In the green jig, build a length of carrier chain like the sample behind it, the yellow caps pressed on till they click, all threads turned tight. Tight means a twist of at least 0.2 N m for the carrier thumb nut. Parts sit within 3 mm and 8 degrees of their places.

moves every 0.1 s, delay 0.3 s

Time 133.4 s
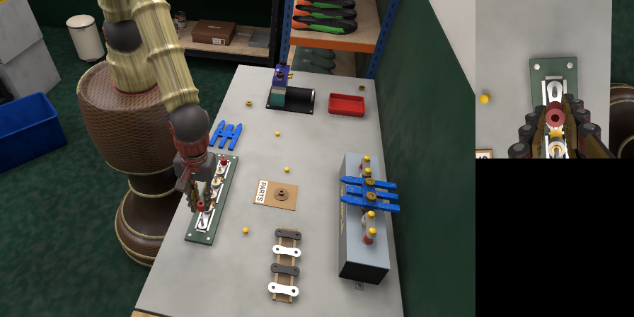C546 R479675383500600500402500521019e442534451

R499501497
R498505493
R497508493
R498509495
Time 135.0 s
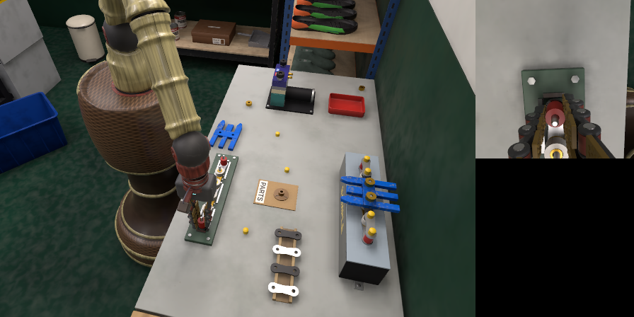C546 R478691380500600500402500521019e446544443

hold
hold
hold
hold
hold
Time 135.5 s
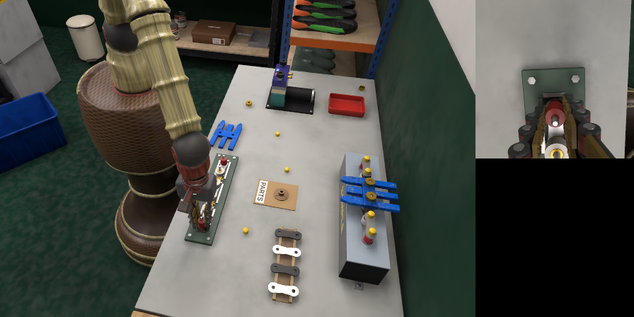C546 R479691380500600500402500521020e446544443

hold
hold
R499489501
R499479501500500500507
R502468500500502500500
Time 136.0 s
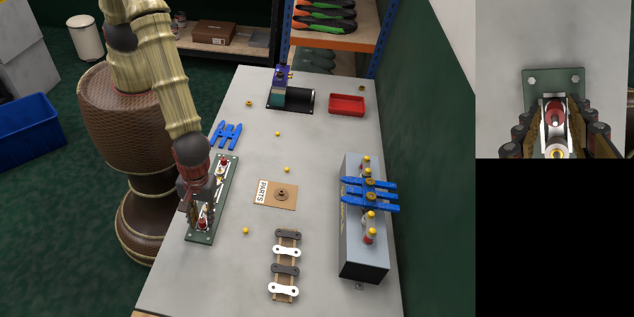C546 R478691380500600500402500521032e446544443

R506465501500505500500
R514474500500511500500
R520487499500516500500
R525498498501518500500
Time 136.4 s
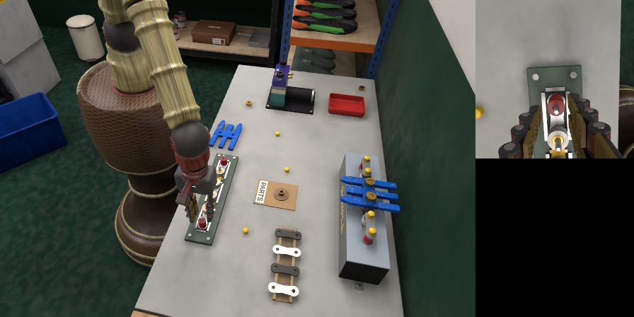C546 R479682380500600500403500524032e444540446

R526500497500519500500
R525500498500520500500
R525499499500520499500
R525499499500519499500
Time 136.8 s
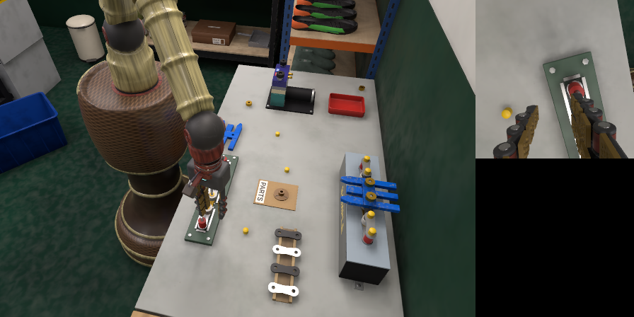C546 R488678379500600500411500545039e447539448

R525499499500519500500
R525499498500519500500
R525499497499519499500
R524499498499519499500
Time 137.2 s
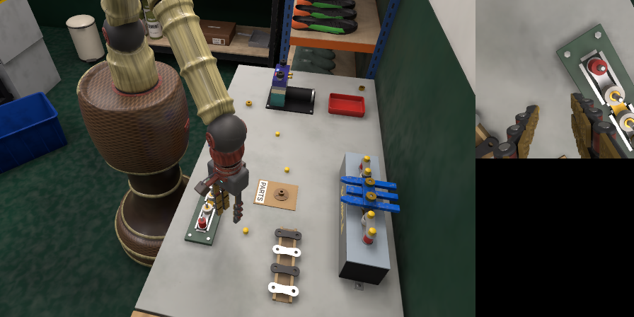C546 R500678378500600500428499569039e453542446

R525498499500519499500
R525499499500519499500
R525501498500519500500
R525503498500519500500
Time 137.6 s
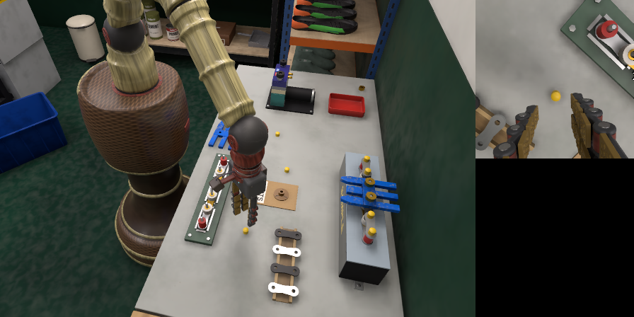C546 R511679377500600500450500587039e459546445

R525503498500520499500
R525503498500520499500
R525505499499519500500
R525506499499519500500
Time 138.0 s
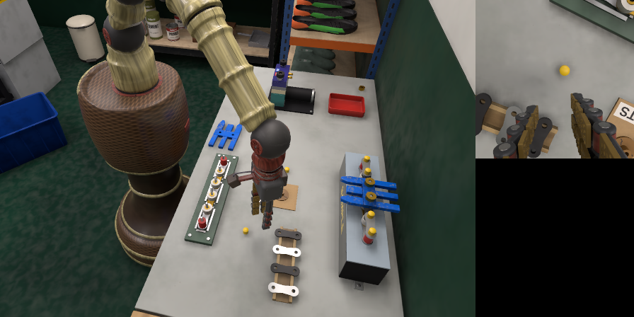C546 R522680376499600500477499597039e465552443

R524505498500518499500
R519504499500515499500
R513503499500511499500
R507499500499506499500
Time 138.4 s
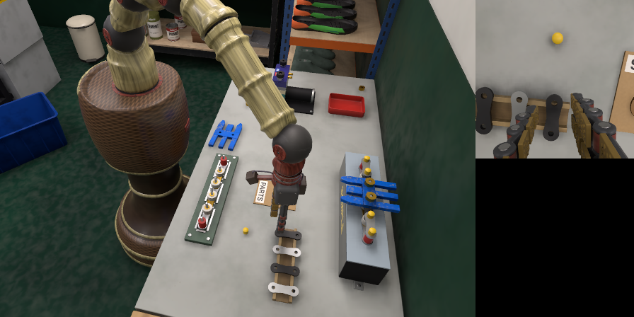C546 R533683375499600500506500600039e472558442

hold
hold
hold
R500505500500499500500
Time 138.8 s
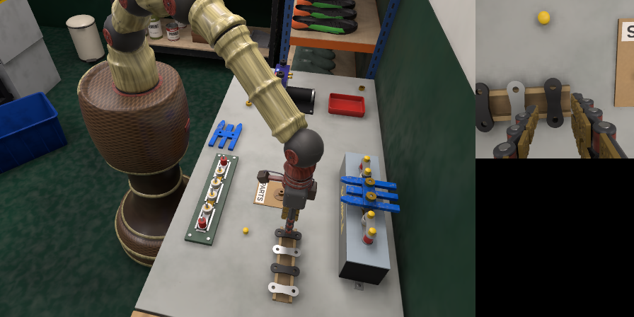C546 R538685374500600500520500598039e475563441

R501512500
R501517500500499500500
R500518500500499500500
R499515501
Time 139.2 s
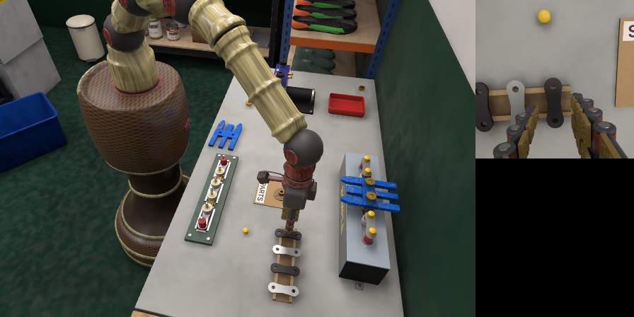C546 R539686374500600500519500598039e476563441

R499509501
R499502501
R499499501
hold
